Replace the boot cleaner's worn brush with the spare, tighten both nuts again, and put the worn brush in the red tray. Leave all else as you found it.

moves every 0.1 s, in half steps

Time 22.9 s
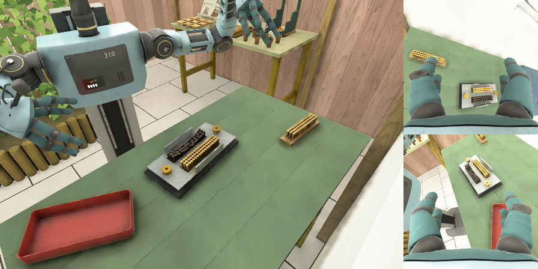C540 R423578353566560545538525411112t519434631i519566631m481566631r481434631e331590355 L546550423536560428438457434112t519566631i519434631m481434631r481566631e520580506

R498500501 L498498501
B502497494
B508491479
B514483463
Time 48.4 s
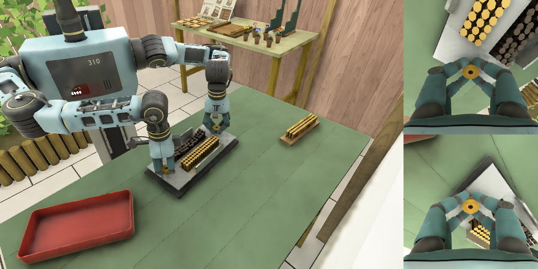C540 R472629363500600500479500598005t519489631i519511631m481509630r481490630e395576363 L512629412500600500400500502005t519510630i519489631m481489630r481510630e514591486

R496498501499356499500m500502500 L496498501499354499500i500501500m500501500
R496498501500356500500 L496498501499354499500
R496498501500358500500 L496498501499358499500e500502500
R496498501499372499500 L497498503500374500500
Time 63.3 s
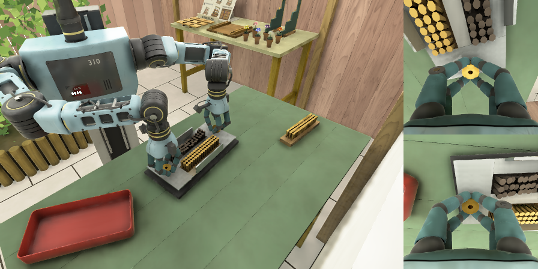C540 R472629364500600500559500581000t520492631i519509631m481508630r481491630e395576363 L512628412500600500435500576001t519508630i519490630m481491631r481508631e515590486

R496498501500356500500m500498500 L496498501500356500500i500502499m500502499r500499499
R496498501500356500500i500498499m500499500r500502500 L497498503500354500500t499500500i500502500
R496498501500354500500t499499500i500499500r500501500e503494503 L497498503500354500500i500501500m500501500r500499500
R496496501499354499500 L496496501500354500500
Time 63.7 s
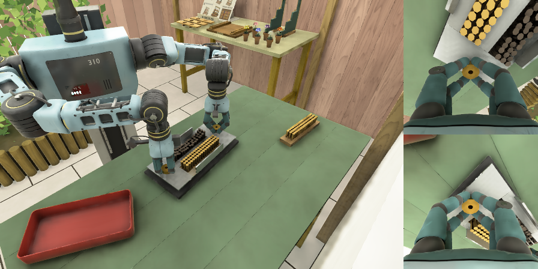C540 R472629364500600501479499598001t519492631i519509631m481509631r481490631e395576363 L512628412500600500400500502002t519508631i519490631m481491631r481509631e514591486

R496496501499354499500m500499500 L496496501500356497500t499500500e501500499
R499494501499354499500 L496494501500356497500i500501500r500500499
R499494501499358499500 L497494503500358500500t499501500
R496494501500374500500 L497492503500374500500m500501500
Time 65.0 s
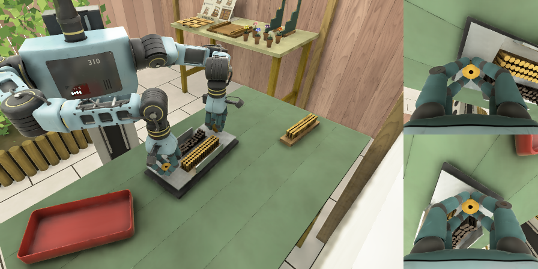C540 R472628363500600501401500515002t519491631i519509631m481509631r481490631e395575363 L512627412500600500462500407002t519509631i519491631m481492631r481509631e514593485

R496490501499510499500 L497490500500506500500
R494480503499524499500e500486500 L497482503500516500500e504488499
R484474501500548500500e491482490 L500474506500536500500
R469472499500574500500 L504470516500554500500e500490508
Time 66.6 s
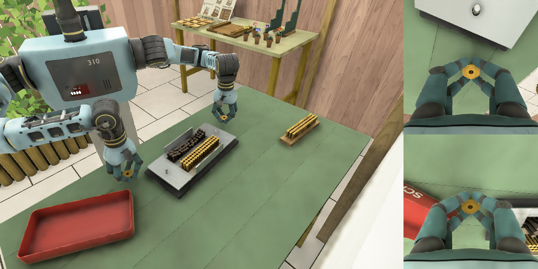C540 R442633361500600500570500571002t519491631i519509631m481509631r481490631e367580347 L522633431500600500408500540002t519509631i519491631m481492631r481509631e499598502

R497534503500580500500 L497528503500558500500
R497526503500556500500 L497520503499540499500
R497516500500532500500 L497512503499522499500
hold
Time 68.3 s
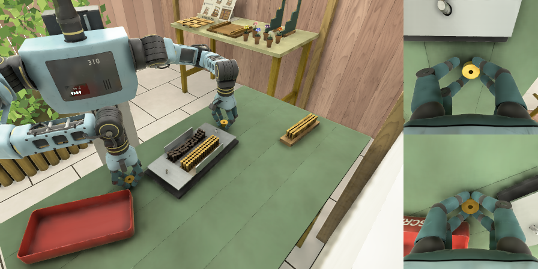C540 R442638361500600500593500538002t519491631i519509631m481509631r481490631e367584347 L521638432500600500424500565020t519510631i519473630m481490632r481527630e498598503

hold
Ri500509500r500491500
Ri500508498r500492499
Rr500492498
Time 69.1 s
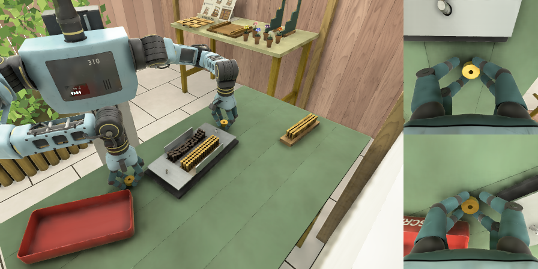C540 R442638361500600500593500538018t519490631i519524630m481510631r481476630e367584347 L521638432500600500424500564020t519510631i519473630m481490632r481527631e498598503

hold
hold
Ri500500499m500499500r500501500 Lm500501499
Rt500501500m500499500r500501499 Lt500499500m500501500
Rt500498500i500502499m500502500r500498499 Lt500502500i500498500m500498500r500502500
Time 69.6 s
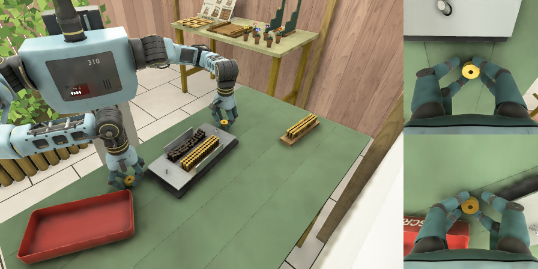C540 R442638361500600500593500538020t519490631i519526631m481510631r481474631e367584347 L521638432500600500424500565020t519510631i519473630m481490632r481527631e498598503

R499498501t500495500i500505500m500504500r500495500 L499496501t500505500i500495500m500496500r500505500
R499488501500504500500t500483499i500510500m500517499r500489500 L499488501t500517500i500489500m500483499r500511500
R499476501500508500500t500481499i500506500m500519499r500493500e501486499 L499476501t499532499i500478501m500467498r500522501
R497456503500518500500t500488500i500501501m500513500r500499501e500478497 L497456500t499536500i500468501m500463499r500531501
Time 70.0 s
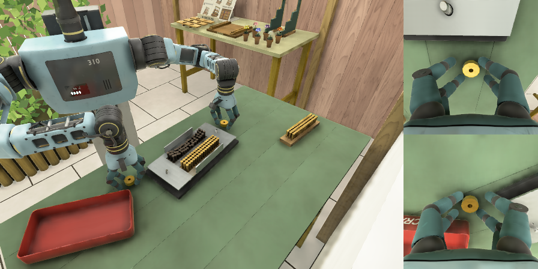C540 R442637361500600500593500536041t519476631i519533631m481522631r481466631e367583347 L522636432500600500424500564047t519526631i519463631m481476632r481537631e498598503

R496440501501526499500t500497500i500495500m500505500r500505500e499470496 L496440498t500532499i500471500m500466499r500529500
R496426498507536493500i500493500r500507500 L490424493497500503500t500518500i500481499m500479500r500519499
R493420495516542488500 L484418482493500507500i500494499r500505499
R490428493528544483500i500497500 L472428463484500515500i500503499r500496499
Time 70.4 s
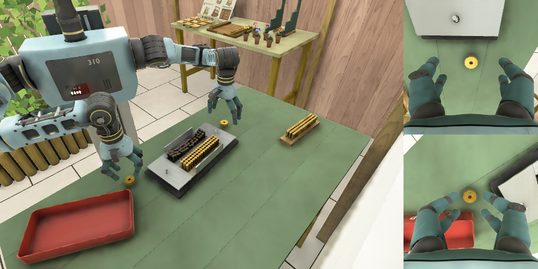C540 R442626361503600504598496518039t519473631i519528631m481527631r481472631e365579346 L521625430499600498423500564105t519557631i519436631m481443631r481564631e501597500

R490440493533546480500 L461444446476500522500i500506500r500493500
R489456491539546480500 L453464434469500526500
R489464491542546480500 L451480429466500528500r500498500
R489472491543544482500 L449490427465500530500
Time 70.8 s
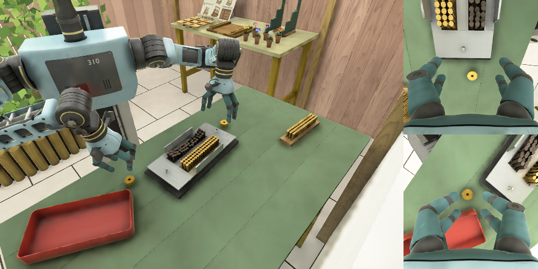C540 R441617360518596522598484490038t519473631i519527631m481527631r481473631e356581344 L514618420486598483423500564099t519557631i519442631m481442631r481558631e505598496

R489476491545542483500 L448494426465500530500
R490480493547542486500 L447494424465500530500
R490482493549542488500 L447496424465500530500
R489484491551540491500 L447496424463500531500e498516491
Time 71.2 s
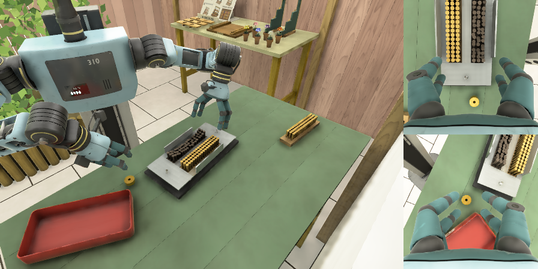C540 R440613359533586540591483461038t519473631i519527631m481527631r481473631e348587344 L505617407470589465424500565099t519557631i519442631m481442631r481558631e505601493

R489486491553538492500 L448496426463500531500
R490486493551532494500 L449496430466500528500
R490488493548528494500 L455498436469500526500
R492490494540520493500 L464498449475500520500
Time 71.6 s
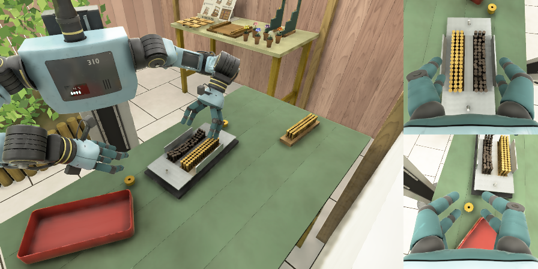C540 R439611358546570555580494441038t519473631i519527631m481527631r481473631e342592346 L497616394457575450424499565099t519557631i519442631m481442631r481558631e505603491

R493492495527514494500e481516506 L472498463481498515500
R496494498516508496500e489506502 L483498478487498509500
hold
hold
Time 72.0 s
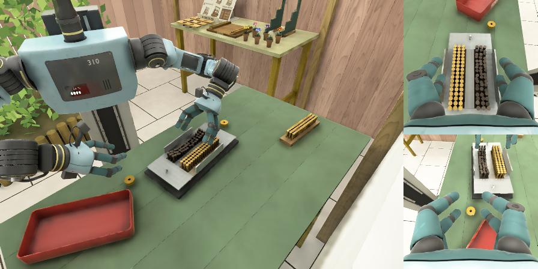C540 R439610357551562560576500435038t519473631i519527631m481527631r481473631e340595347 L493616389452568444424499564099t519557631i519442631m481442631r481558631e505605491

hold
hold
L496508498
L494518497
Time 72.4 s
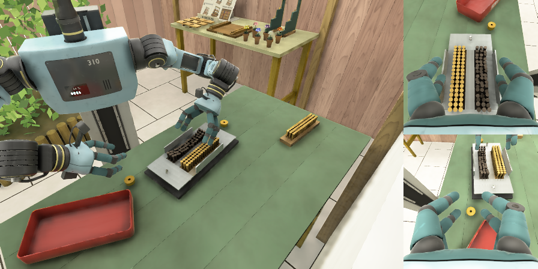C540 R439609357551561560576500435038t519473631i519527631m481527631r481473631e340594347 L493616389452567443423500564099t519557631i519442631m481442631r481558631e505605491

L492528494499500499500
L492534491
L491536490
L489536491
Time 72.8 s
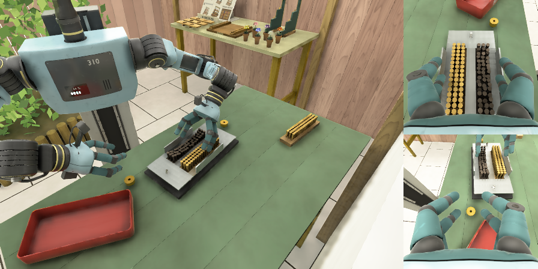C540 R439609357551562560576500435038t519473631i519527631m481527631r481473631e340594347 L492622387452567443424500564099t519557631i519442631m481442631r481558631e504606491

L489532491e503494500
L490528495
L494518497
hold
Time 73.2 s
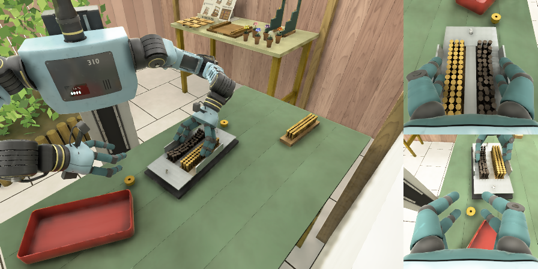C540 R439609357551562560576500435038t519473631i519527631m481527631r481473631e340594347 L491627386452567443424500564099t519557631i519442631m481442631r481558631e504606491

L497502500
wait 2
Lt500501500
Lt500506498i500494498m500494498r500506498
Lt500519494i500481494m500482494r500519494
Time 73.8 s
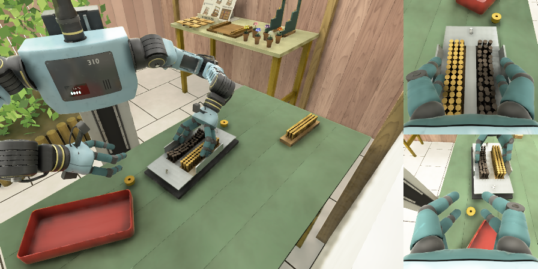C540 R439610357551561560576500435038t519473631i519527631m481527631r481473631e340594347 L491627386452567443423500564105t519561630i519440631m481440631r481560631e504606491

Lt500529487i500470487m500470487r500530487
Lt500528485i500469483m500466482r500534482
Lt500520487
Lm500466479r500535479
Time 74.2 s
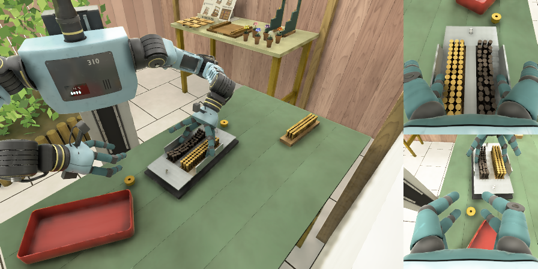C540 R439609357551562560576500435038t519473631i519527631m481527631r481473631e340594347 L491627386452567443423500564112t519593614i519408615m481439633r481560633e504606491

Lm500460473r500540474
Lm500455467r500545467
Lm500451460r500549460
L497498500m500447453r500552453
L497490500m500445445r500555445
L497476500m500443438r500557440
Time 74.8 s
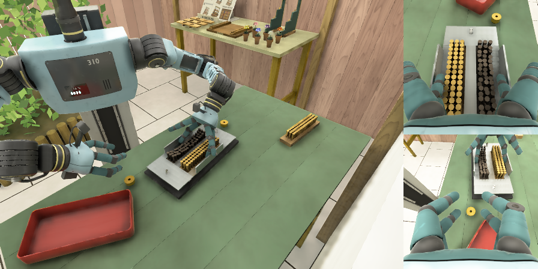C540 R439610357551561560576500435038t519473631i519527631m481527631r481473631e340594347 L491627386452567443423500564112t519595613i519406613m481439633r481561633e504605491

L496460501r500557438
L497448503
L506444495
L518448484
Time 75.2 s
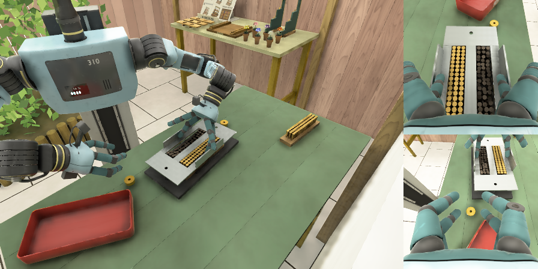C540 R439609357551562560576500435038t519473631i519527631m481527631r481473631e340594347 L491620386452567443423500564112t519595613i519406613m481440633r481561633e506604490

L543462464
L567478443500502500500
L585490427e566414439
L595494418e568380432
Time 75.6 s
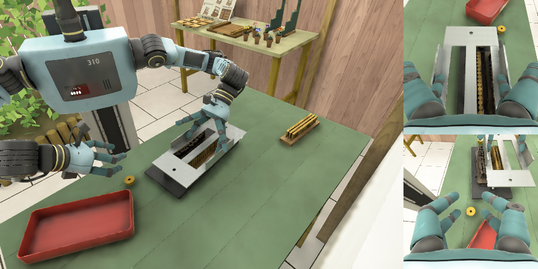C540 R439609357551562560576500435038t519473631i519527631m481527631r481473631e340594347 L499615379451567444424500565112t519595613i519406613m481440633r481561633e515596482

L591496422499500499500e560334429
L592494432500496497500e540298422
L593498439499492496500
L587512438
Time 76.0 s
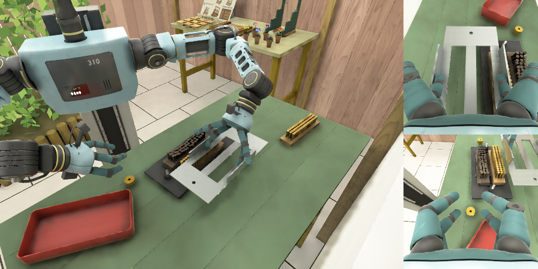C540 R439610357551562560576500435038t519473631i519527631m481527631r481473631e340594347 L516615365450567445425498566112t519595613i519406613m481440633r481561633e523567469

L572532436e506444394
L544556454
L521572475
L505574493
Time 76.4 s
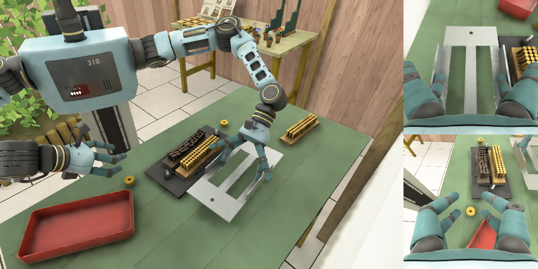C540 R439610357551562560576500435038t519473631i519527631m481527631r481473631e340594347 L525621357451567444424500565112t519595613i519406613m481439633r481561633e524560455

L499568501
L498554504
L497540503
L497522503
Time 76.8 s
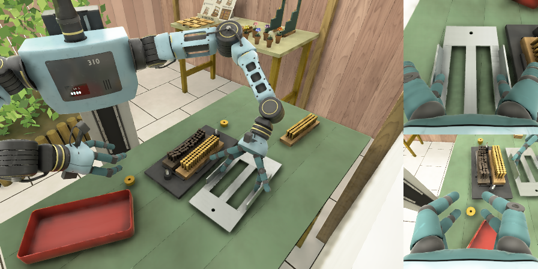C540 R439610357551562560576500435038t519473631i519527631m481527631r481473631e340594347 L525633356452567443424500565112t519595613i519406613m481439633r481561633e524563452

hold
hold
hold
hold
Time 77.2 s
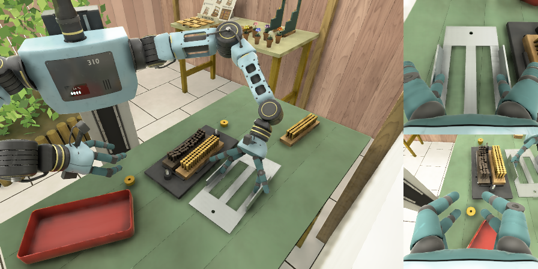C540 R439610357551561560576500435038t519473631i519527631m481527631r481473631e340594347 L525634357452567443423500564112t519595613i519406613m481439633r481561633e524564452

hold
Lm500466480r500534480
Lt500498502i500502502m500468482r500532482
Lt500490508i500509508m500476488r500524488
Lt500480514i500519514m500486494r500514494
L499500501t500476515i500525515m500493497r500507497
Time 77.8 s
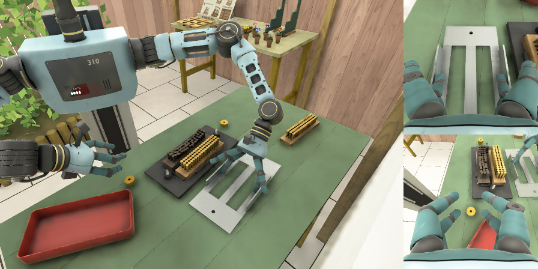C540 R439609357551562560576500435038t519473631i519527631m481527631r481473631e340594347 L525634357452567443423500564112t519589618i519410617m481440633r481561634e524564452

Lt500481511i500521512m500494498r500506498
Li500513506
Lm500493497r500506497
Lm500492497r500508497
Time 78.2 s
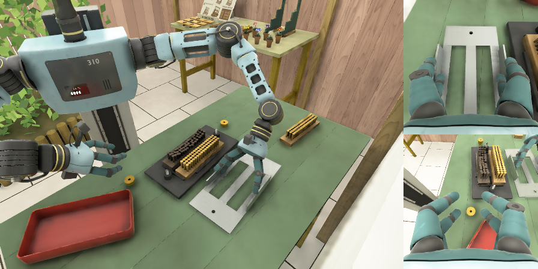C540 R439609357551562560576500435038t519473631i519527631m481527631r481473631e340594347 L526634357452567443423500564112t519567631i519433631m481440633r481560633e524564451

Lt500497500i500503501m500494497r500506497
L496490501t500488500i500512500m500506498r500494498
R498500504 L496478501i500512500
R500500506 L499456501t500490499i500511499m500508498r500492498
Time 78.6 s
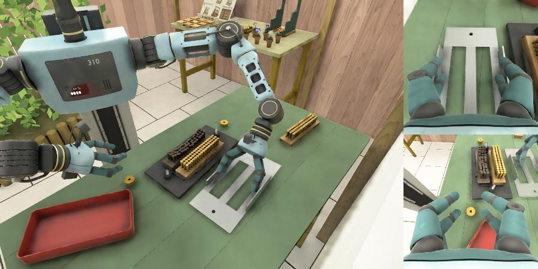C540 R439610357551561560576500435038t519473631i519527631m481527631r481473631e340594347 L526633357452567443423500564099t519557632i519442632m481443632r481557632e524563452

R501500507 L500436503t500490499i500510499m500509499r500491499
R505498509501500499500 L508424509500490500500t500489500i500511500m500511500r500489500
R508498509 L518422516501478501500t500488500i500512500m500512500r500488500e498500554
R509500510 L532438523501466501500t500488500i500513500m500512500r500488500e497518568
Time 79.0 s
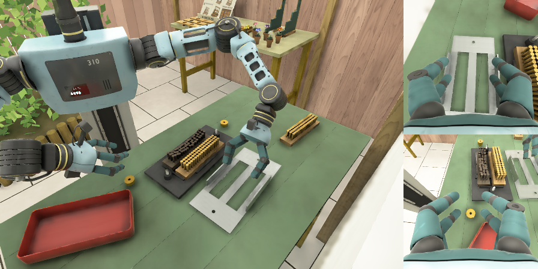C540 R440610358551561561576500435038t519473631i519527631m481527631r481473631e341595347 L528621358457567440419500559070t519542631i519456631m481456631r481544631e524562458

R511500512 L539458527501458501500t500488500i500512500m500511500r500489500
R514500512 L543476529501454501500t500488500i500512500m500512500r500488500
R515500513 L543488529501454501500t500490500i500512500m500512500r500488500
R516502515500500497500 L541494527501454501500t500495500i500505500m500505500r500495500
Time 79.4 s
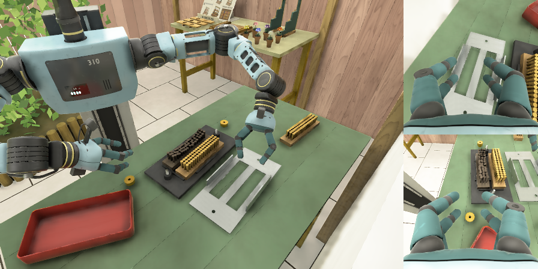C540 R443610360551561561576500435038t519473631i519527631m481527631r481473631e343595347 L536617362473567431407499536043t519529631i519469631m481469631r481531631e523570470

R518502516 L541498524501452501500t500497500i500505500m500505500r500495500
R519502518 L543498526501452501500t500496499i500506499m500506499r500494499
R520500519501500499500 L544498527501450501500t500499500i500501500m500502500r500498500
R523502519 L546500529501450501500i500501500m500502500r500498500
